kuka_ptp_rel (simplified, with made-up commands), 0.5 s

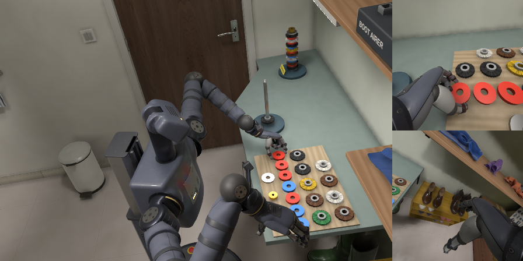R joints 112 60 -62 109 -92 106 -133, 460 -280 387, 0 0 -100, 100 0 0, 96, tips 15 -12 123, 21 106 124, 4 106 125, -13 107 122, -28 104 102. L joints 48 105 -81 129 28 -27 111, 405 408 23, 25 -42 -87, -82 -57 3, 38, tips 15 -10 125, 15 -83 126, 6 -44 75, -10 -40 66, -21 -39 59. Torso joints 605. Camera 511 -873 1256, -28 73 -62, 96 21 -18

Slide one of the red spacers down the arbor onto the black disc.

R: PTP_REL {A1 0.00, A2 0.05, A3 0.01, A4 0.01, A5 0.02, A6 -0.01, A7 -0.03}
L: PTP_REL {A1 -0.11, A2 0.13, A3 0.32, A4 0.11, A5 0.40, A6 -0.05, A7 -0.27}
L: GRIP(18.9)
L: SET_thumb({thumb_x 0.8, thumb_y -14.2, thumb_z -1.2})
L: SET_index({index_x 1.0, index_y 14.4, index_z -1.1})
L: SET_middle({middle_x 0.0, middle_y -0.1, middle_z -5.0})
L: SET_ring({ring_x 0.1, ring_y 0.1, ring_z -5.0})
L: SET_little({little_x 1.3, little_y -0.1, little_z -3.6})
